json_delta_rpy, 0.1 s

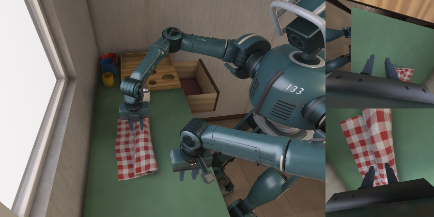R 544 -225 884, -1 1 -100, -96 27 1, 30. L 474 78 934, 1 0 -100, 96 -27 0, 30. Base. Camera 691 350 1544, -31 -66 -69, -91 41 1

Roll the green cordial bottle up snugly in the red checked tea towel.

{"right": {"position": {"x": -18.1, "y": 5.4, "z": 4.0}}}
